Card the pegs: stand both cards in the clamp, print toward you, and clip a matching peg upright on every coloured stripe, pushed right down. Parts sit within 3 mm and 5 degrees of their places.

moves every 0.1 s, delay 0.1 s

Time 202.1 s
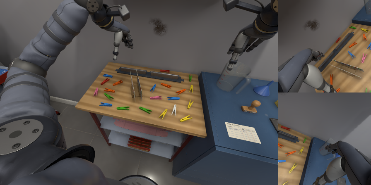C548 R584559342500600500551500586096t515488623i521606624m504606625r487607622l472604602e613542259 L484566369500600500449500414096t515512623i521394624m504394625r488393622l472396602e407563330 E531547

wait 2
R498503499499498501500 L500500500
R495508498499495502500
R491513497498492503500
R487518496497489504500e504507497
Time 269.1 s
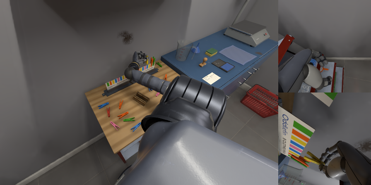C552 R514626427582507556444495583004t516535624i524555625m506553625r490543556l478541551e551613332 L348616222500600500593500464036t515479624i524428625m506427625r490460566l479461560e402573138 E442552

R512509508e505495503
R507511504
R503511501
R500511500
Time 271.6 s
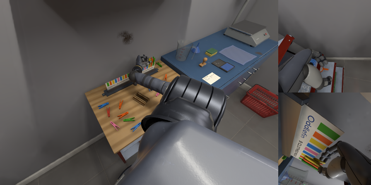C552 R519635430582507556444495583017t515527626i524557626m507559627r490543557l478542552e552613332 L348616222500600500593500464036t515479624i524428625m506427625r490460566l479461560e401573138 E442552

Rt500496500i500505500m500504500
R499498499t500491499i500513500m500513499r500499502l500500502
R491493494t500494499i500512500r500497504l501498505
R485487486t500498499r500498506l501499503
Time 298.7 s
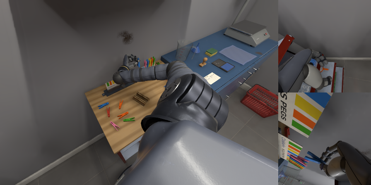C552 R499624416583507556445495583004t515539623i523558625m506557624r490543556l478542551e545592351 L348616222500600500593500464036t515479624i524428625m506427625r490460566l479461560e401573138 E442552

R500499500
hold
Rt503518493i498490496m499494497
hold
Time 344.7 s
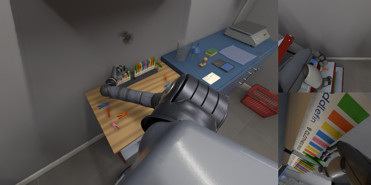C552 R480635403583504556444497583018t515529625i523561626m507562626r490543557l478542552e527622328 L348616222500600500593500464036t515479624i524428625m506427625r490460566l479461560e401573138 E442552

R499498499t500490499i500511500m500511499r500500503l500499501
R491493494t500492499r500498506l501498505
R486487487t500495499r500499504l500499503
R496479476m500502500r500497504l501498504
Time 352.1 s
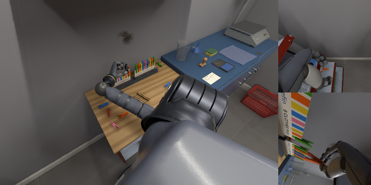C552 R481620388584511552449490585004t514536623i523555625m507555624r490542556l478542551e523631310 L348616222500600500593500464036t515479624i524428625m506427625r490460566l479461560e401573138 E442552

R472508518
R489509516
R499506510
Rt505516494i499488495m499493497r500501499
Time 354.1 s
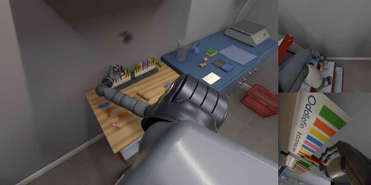C552 R476633400583506556444496583007t516534624i524556626m506556625r490543555l478542551e519629315 L348616222500600500593500464036t515479624i524428625m506427625r490460566l479461560e402573138 E442552

hold
hold
Rt503516495m499495498
Rt502513496i497490496m500496498
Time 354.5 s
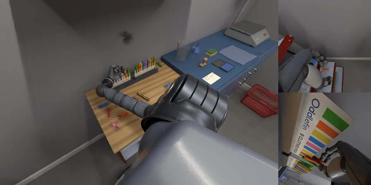C552 R476634400583506556444496583007t516534624i524556626m506556625r490543555l478542551e518629314 L348616222500600500593500464036t515479624i524428625m506427625r490460566l479461560e402573138 E442552

R500501500t502511497i498491497m500497499
R500502500t502510497i498492497m500497499
R500503500t502509497i498493497m500497499
R500504500t502509498
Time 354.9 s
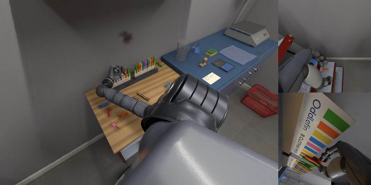C552 R475634400583506556444496583012t515531625i524557626m507558626r490543555l478542551e518629314 L348616222500600500593500464036t515479624i524428625m506427625r490460566l479461560e401573138 E442552

Ri499494498m500497499r500500501
Rl500500501
hold
hold
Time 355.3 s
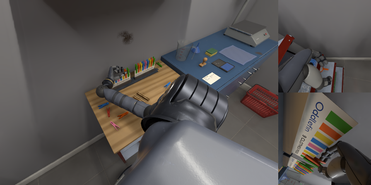C552 R475635400583506556444496583014t516529625i524557626m507559626r490543556l478542551e518629314 L348616222500600500593500464036t515479624i524428625m506427625r490460566l479461560e401573138 E442552

Rt501505499i499497499m500498499
R501499500t500499500i499500500m500499500l500500499
Rt500498500i500502500m500501500
R500499500t500498500i500503500m500503500
Rt500497500i500504500m500504500
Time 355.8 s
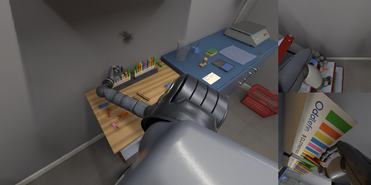C552 R476635400583506556444496583017t516527625i524559626m507560627r490543556l478542551e518629314 L348616222500600500593500464036t515479624i524428625m506427625r490460566l479461560e401573138 E442552

R499498499t500494499i500510499m500509499r500499502l501499502
R492493494t500491499i500513499m499512499r500498503l500499503
R486487487t499495499r500497504l501498506
R495480476t499498500r500499506l500499504e502503494
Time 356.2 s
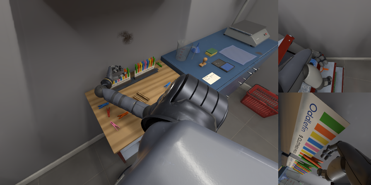C552 R473633398583506556444496583035t516520624i524570625m507570626r490541559l478541553e517629314 L348616222500600500593500464036t515479624i524428625m506427625r490460566l479461560e401573138 E442552

R511478469t500501500m500501500r500499505l500500503
R534490472499501501500t500501500r500500504l500500502
R551503479499502504500
R557507489497507514500r500500502
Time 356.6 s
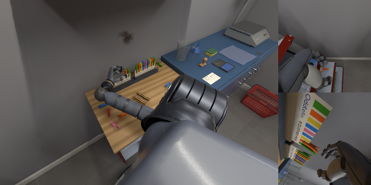C552 R482627387583508555445496583038t515520624i524573625m506573626r490540565l478540557e525631310 L348616222500600500593500464036t515479624i524428625m506427625r490460566l479461560e402573138 E442552

R556506496494512524500l501500501
R552505496494516529500
R550504494496519530500l500500501
R549504491498521530500l500499501e507503481
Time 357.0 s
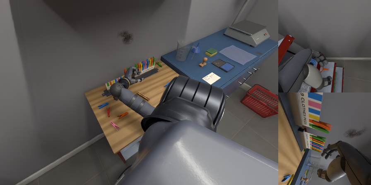C552 R506631383582542538465485592038t515520624i524573625m506573626r490540566l479540558e538633301 L348616222500600500593500464036t515479624i524428625m506427625r490460566l479461560e401573138 E442552

R548504489499522529500e506502484
R546505488500524528500e509500489
R543505488502526527500e505501488
R541505487504527525500e495503484
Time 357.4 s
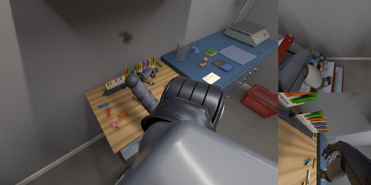C552 R526634377564576512507479598038t515520624i524573625m506573626r490540566l479539559e542634293 L348616222500600500593500464036t515479624i524428625m506427625r490460566l479461560e401573138 E442552

R540507485504528523500e489505482
R539508484505529522500
R538510485507530520500
R537512485508531519500
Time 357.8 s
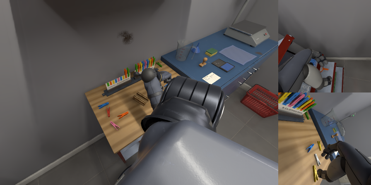C552 R543638370534594497554483583038t515520624i524573625m506573626r490540566l479539559e538635286 L348616222500600500593500464036t515479624i524428625m506427625r490460566l479461560e402573138 E442552

R536515484508532517500
R534519483509533515500e496500489
R531523483509532513500e509499487
R526528485508528511500e513498484
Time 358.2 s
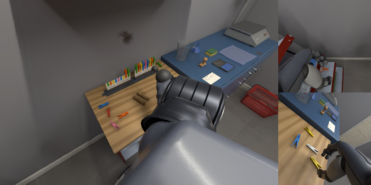C552 R557646363508600500589493545038t515520624i524573625m506573626r490540566l479539559e533636280 L348616222500600500593500464036t515479624i524428625m506427625r490460566l479461560e402573138 E442552

R520532487506523508500e513498484
R513528492503513504500e516497486
R506520497501504501500e518497490
R502510500e512498495
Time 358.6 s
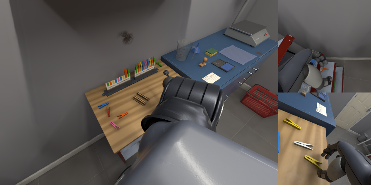C552 R564658358498600506598501519038t515520624i524573625m506573626r490540566l479539559e538635274 L348616222500600500593500464036t515479624i524428625m506427625r490460566l479461560e401573138 E442552

hold
hold
hold
R499506500t500505500i500496500m500494499e507498497
R499512500e514496496
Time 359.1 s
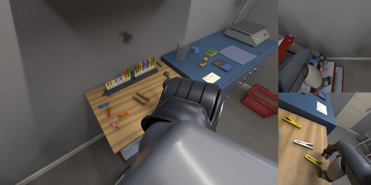C552 R564660358498600507598500519038t515520624i524573625m506573626r490540566l479539559e541635272 L348616222500600500593500464036t515479624i524428625m506427625r490460566l479461560e401573138 E442552

R501512500i500496500m500495500e514496496
R501508500t500504500i500496500m500496500e511497498
R500504500t500504500i500496500m500496500e510498499
Rt500504500i500496500m500495500e509498500
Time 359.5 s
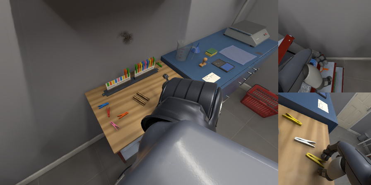C552 R564665358499600506598500519027t515525624i524568625m506567625r490540566l479539559e547633271 L348616222500600500593500464036t515479624i524428625m506427625r490460566l479461560e401573138 E442552

R500500500t500504500i500496500m500496500
Rt500504500i500496500m500495500
Rt500504500i500496500m500495500
Rt499499500i500496500m500501500
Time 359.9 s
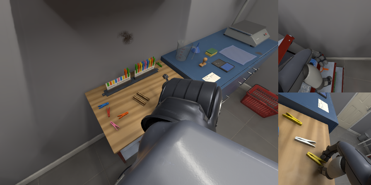C552 R564665358499600507598500519018t516530624i524563625m506562625r490540566l479539559e549633271 L348616222500600500593500464036t515479624i524428625m506427625r490460566l479461560e401573138 E442552

Ri500496501m500501500
R500499500i500495500
R500487499t501508498i499499499m500496499
R500473498500499499500t502519495i498495498m499491497r500500497l500501498
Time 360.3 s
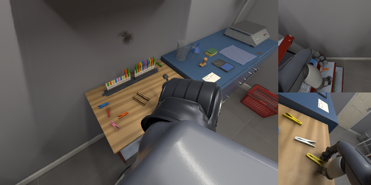C552 R564665358498600506598500519017t515528625i524559626m506562625r490540566l479539559e549633271 L348616222500600500593500464036t515479624i524428625m506427625r490460566l479461560e401573138 E442552

R500462494497494497500t503528490i498491496m499488495l501500497e515496506
R499458491494486495500t503527490i498488495m499487494r500500497l501501497e525492506
R496466492490477492500i498486494m499486493r500500497l501501498e531489505
R493477495488471488500r500500497l500500498e534486505
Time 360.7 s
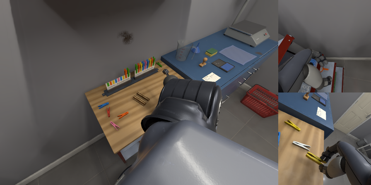C552 R564650356502600502596497529010t515535623i524560625m506559625r490540563l479539557e555631273 L348616222500600500593500464036t515479624i524428625m506427625r490460566l479461560e402573138 E442552

R489484499488468485500r500500497l500500498e534483506
R486487502489468484500m500489495r500500497l500500498e532482508
R483489503490468483500t503520492i498489496m501491496l500501498e524485510
R480490504491469481500t502515495i498491497m501493497r500501497l500501498e521487514
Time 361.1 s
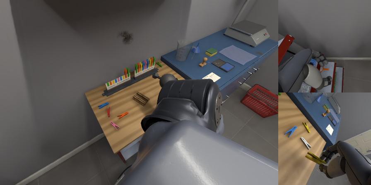C552 R560641354526596491570488570008t515535623i524558625m505558624r491540560l479540554e570624276 L348616222500600500593500464036t515479624i524428625m506427625r490460566l479461560e401573138 E442552

R476491506493470479500l500501498e520486520
R473492507494470478500i498491497e508494516
R470493508495471477500r499501499l500501499e490507505
R467493508497473476500t502519493m499491496e479514497
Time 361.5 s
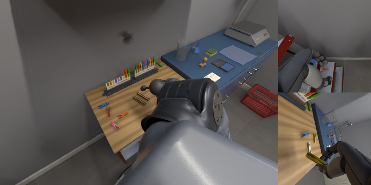C552 R551636357558582500525482595011t515533624i524559625m507559625r491541557l478541552e577619283 L348616222500600500593500464036t515479624i524428625m506427625r490460566l479461560e401573138 E442552

R462493507499474474500t502520492i498490496m499490495r499501499e478514498
R458493507501475473500t502523491i498488495m499489495r500502499e487508512
R454494507503477472500t502525490i498487495m499488494e492503526
R451494508504480472500e487503533
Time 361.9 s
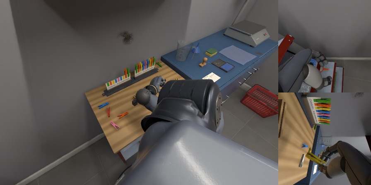C552 R536632362580554526479484597010t515534624i523559625m507559625r490542556l478542551e569624285 L348616222500600500593500464036t515479624i524428625m506427625r490460566l479461560e402573139 E442552

R447494508505483474500t503523491e473511522
R443493509505486477500e463515515
R440491511505490483500
R440490516504494489500
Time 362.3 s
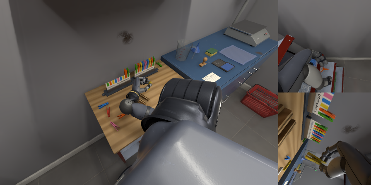C552 R512628366584517551450492586008t515535624i524558625m507558624r490543556l478542551e558629295 L348616222500600500593500464036t515479624i524428625m506427625r490460566l479461560e401573138 E442552

R442491522501497495500
R444492525
R445493527
R446494529
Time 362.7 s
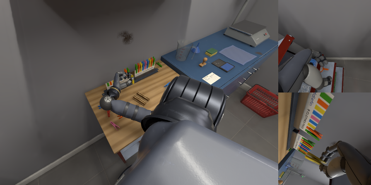C552 R486623375583507556445495583008t515535624i524558625m507558624r490543556l478542551e534633304 L348616222500600500593500464036t515479624i524428625m506427625r490460566l479461560e401573138 E442552

R453498530
R463503529e464488518
R479508524500499501500
R493509518
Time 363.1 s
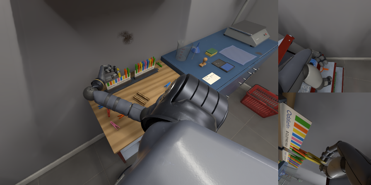C552 R466622388583506556445495583008t515535624i524558625m507558624r490543556l478542551e512629313 L348616222500600500593500464036t515479624i524428625m506427625r490460566l479461560e402573138 E442552

R500506510
Rt503516495i498491497m499492497
Rt503515495i498492497
hold
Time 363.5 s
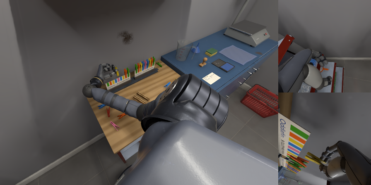C552 R463624393583507556444495583009t515534624i524558625m507558625r490543556l478542551e509627315 L348616222500600500593500464036t515479624i524428625m506427625r490460566l479461560e401573138 E442552

Rt502517494
hold
R501501500t502521492i499489496m499490495
R504501501498500499500t502525490i498487495m499488494
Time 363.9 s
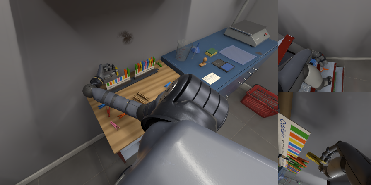C552 R463625393582507556444495583011t516533624i523559625m506559625r490543556l478542551e510627315 L348616222500600500593500464036t515479624i524428625m506427625r490460566l479461560e401573138 E442552

R506501502497500497500t503526489i498486494m499487493
R507501502497500497500t503527489i497485494m499486494
R506502502497500498500
R505501502498500499500t503522491i498487495m499490495
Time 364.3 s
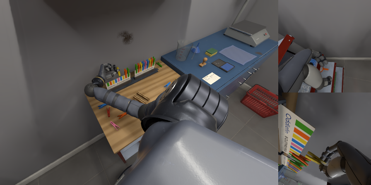C552 R466625393583507556444500583007t515535624i523558625m506557624r490543556l478542551e511628315 L348616222500600500593500464036t515479624i524428625m506427625r490460566l479461560e401573138 E442552

R503500502498500499500
R502500501
hold
hold
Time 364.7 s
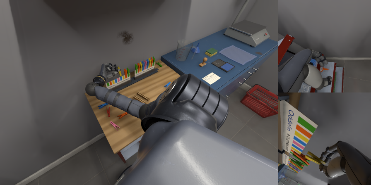C552 R467625394583507556444503583007t515535624i524558625m505557624r490543556l478542551e512628315 L348616222500600500593500464036t515479624i524428625m506427625r490460566l479461560e401573138 E442552

hold
R507504505
R513509510
R512511509
R507511505
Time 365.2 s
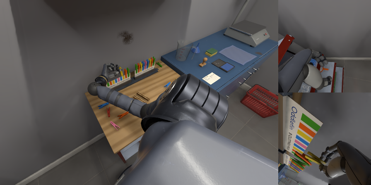C552 R470627396583507556444503583008t515535624i524558625m505557624r490543556l478542551e515628316 L348616222500600500593500464036t515479624i524428625m506427625r490460566l479461560e402573138 E442552

R503511502
R500511500
R499509500
R500506500
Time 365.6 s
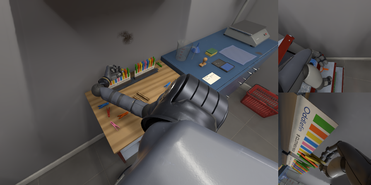C552 R472632397583507556444503583008t515535624i524558625m505557624r490543556l478542551e516628315 L348616222500600500593500464036t515479624i524428625m506427625r490460566l479461560e401573138 E442552

hold
R500501500t502523491
hold
hold
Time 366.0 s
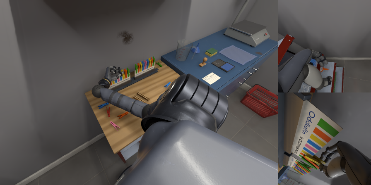C552 R472634397583507556444503583008t515535624i524558625m505557624r490543556l478542551e516628315 L348616222500600500593500464036t515479624i524428625m506427625r490460566l479461560e401573138 E442552

R500499500t502520493i497489496m500491496
Rt502515495i498492497m500493497
R501501500t501512497i498493498m501495498
R500503500t501511497i499494498
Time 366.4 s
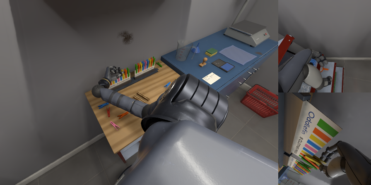C552 R471634397583507556444503583009t515534624i524558625m505558625r490543556l478542551e516628315 L348616222500600500593500464036t515479624i524428625m506427625r490460566l479461560e401573138 E442552

R500504500t501511497m500495498
R500504500t500511497i499494498
Ri499495498m499495498
Rt500511497
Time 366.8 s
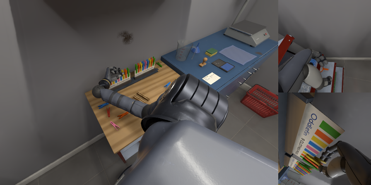C552 R471635398583507556444502583013t515531625i524559625m506559626r490543556l478542551e516628315 L348616222500600500593500464036t515479624i524428625m506427625r490460566l479461560e402573138 E442552

Rt500510497
hold
hold
hold
